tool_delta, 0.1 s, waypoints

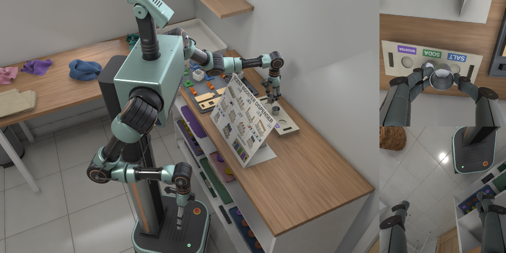R -88 1224 711, -2 99 -11, 30 11 95, 126, tips 0 -75 146, 12 74 147, -12 74 147. L 389 1188 1399, 1 100 -4, -41 4 91, 35, tips 0 27 145, 12 -25 147, -12 -26 147. Base. Camera 1315, -4 71 71, 100 6 0

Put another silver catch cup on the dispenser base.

R500500500i500500500m500500500 L496466490500499503485t500490497i500506499m500508498 B500500500
